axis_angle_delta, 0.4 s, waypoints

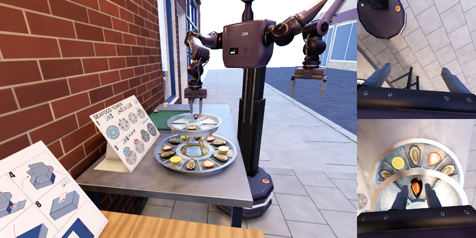R 573 19 204, 0 0 -100, -58 81 0, 36. L 213 413 277, 0 0 -100, 0 100 0, 110. Base. Camera 1266 632 482, -64 -69 -33, -72 69 -5

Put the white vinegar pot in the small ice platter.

right position: -2.9 -5.2 1.4; rotation: -0.12 0.26 -0.96 0.6; gripper: 7.2
left position: 0.0 0.0 0.0; rotation: 0.73 -0.68 0.01 0.1
base: 0.0 -0.1 0.0
